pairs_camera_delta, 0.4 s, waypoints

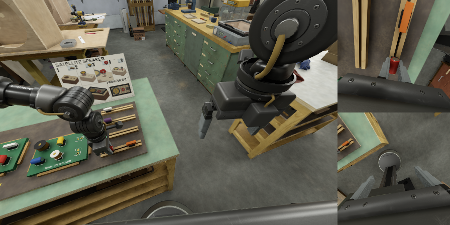R 136 42 287, 0 67 75, 100 -6 5, 110. L -270 171 573, 0 66 75, 33 71 -63, 20. Base. Camera 585, 0 -67 -75

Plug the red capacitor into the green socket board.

R: position x=+0 y=+0 z=+0 | L: position x=+0 y=-4 z=-4 grip=-20 | base forward=+0 left=+0 turn_left=+0.0
